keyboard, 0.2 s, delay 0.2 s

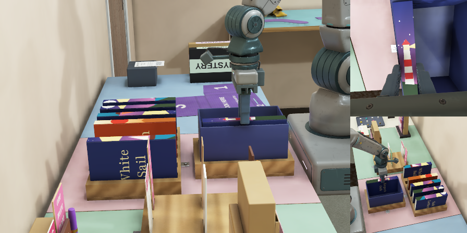R 145 433 1202, -1 100 0, -1 0 100, 26. Camera 1379, -1 33 94, 100 4 0

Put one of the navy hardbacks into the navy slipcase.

> z20
